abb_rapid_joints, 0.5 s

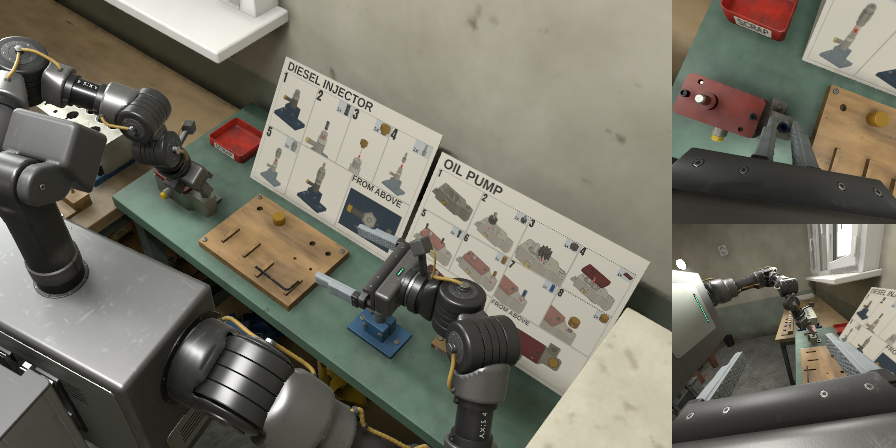R joints 15 48 19 131 -66 38 -108, 381 -234 295, 11 99 -7, 99 -11 2, 110. L joints 97 34 -111 114 -64 -27 -18, 564 221 77, 45 -3 -89, -8 -100 0, 20. Torso joints 747. Camera -276 -589 1191, 59 33 -74, 48 -88 -1
T_ROB_R: MoveAbsJ [14.7,47.8,19.1,130.8,-66.3,37.5,-107.9], vmax, fine, tool0;
T_ROB_R: g_MoveTo 110.0;
T_ROB_L: MoveAbsJ [97.0,34.3,-110.8,114.1,-64.4,-27.2,-18.1], vmax, fine, tool0;
T_ROB_L: g_MoveTo 19.7;
Set_torso [747.4];

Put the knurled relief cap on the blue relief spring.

T_ROB_R: MoveAbsJ [14.5,47.9,19.3,130.7,-66.3,37.7,-108.1], vmax, fine, tool0;
T_ROB_L: MoveAbsJ [99.3,32.3,-110.2,114.0,-68.6,-24.0,-10.9], vmax, fine, tool0;
T_ROB_L: g_MoveTo 19.8;
